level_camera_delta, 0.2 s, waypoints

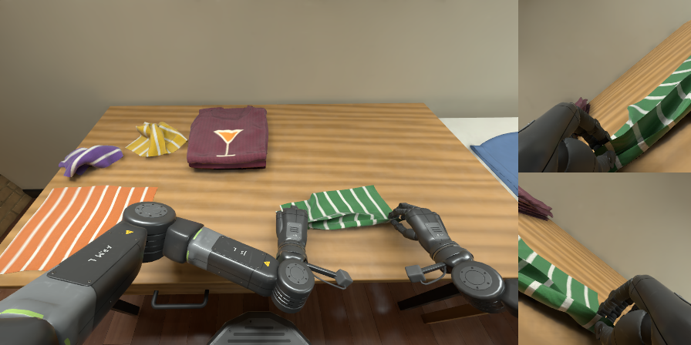R 383 545 283, -3 85 52, -4 -52 85, 0, tips 17 45 122, 22 58 126, 4 61 124, -13 55 122, -28 56 109. L 101 546 282, 7 85 52, -13 52 -84, 0, tips 17 -43 122, 21 -57 126, 4 -55 125, -13 -50 122, -27 -51 109. Base. Head 0 46. Camera 1374, 0 76 65, 100 0 0

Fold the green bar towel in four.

R499499501t500501498i499497498m500503500r500506501l499506502 L499500500t500497498i500504497m500497500r500494500l498492501 B500500500 E499500
